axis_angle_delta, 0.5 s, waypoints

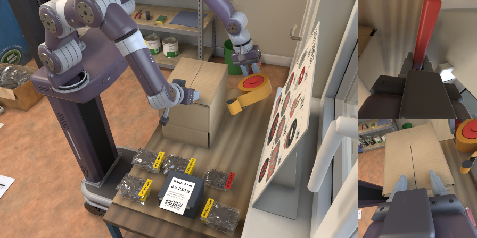R 445 -76 257, 1 82 -58, 100 -1 0, 60. L 633 141 209, 37 -2 -93, 93 0 37, 26. Base. Camera 743 -815 896, -30 66 -69, 93 36 -6

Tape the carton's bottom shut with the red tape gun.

right position: -0.1 0.0 -0.4; rotation: -0.97 0.10 -0.21 0.4
left position: -3.6 -0.3 11.7; rotation: 0.09 -0.94 -0.34 21.2; gripper: 1.7
base: 0.0 0.0 0.0
